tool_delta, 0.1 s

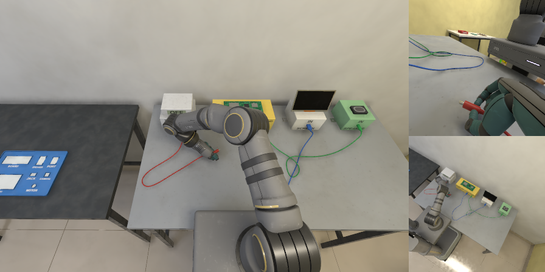R 44 688 409, 48 83 29, 50 1 -87, 2, tips 14 28 90, 15 47 92, 5 37 55. Base. Head 0 54. Camera 708, 0 81 59, 100 0 0

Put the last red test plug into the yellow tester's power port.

R511497489511501489498t501505498i501495498m500500498 B500500500
